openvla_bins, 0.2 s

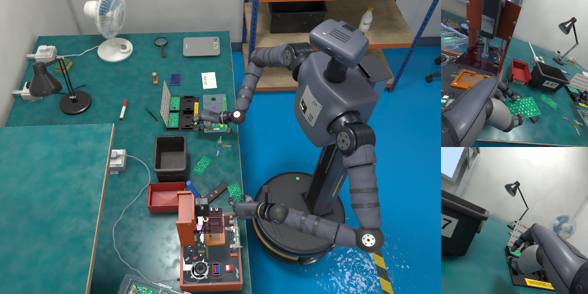R -125 -96 1892, -67 49 56, -73 -56 -38, 3, tips 15 33 124, 16 60 125, 6 43 74, -10 40 66, -21 39 59. L 68 203 1569, -22 -31 93, 94 -31 13, 18, tips 15 -24 125, 16 -70 126, 7 -45 63, -11 -43 56, -22 -42 51. Base. Camera 1542, 0 -59 -81

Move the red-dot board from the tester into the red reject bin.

117 111 140 137 119 128 9 128 128 128 128 128 128 128 128 128 128 128 128 128 128 128 122 123 132 121 123 111 9 128 128 128 128 128 128 128 128 128 128 128 128 128 128 128 128 128 128
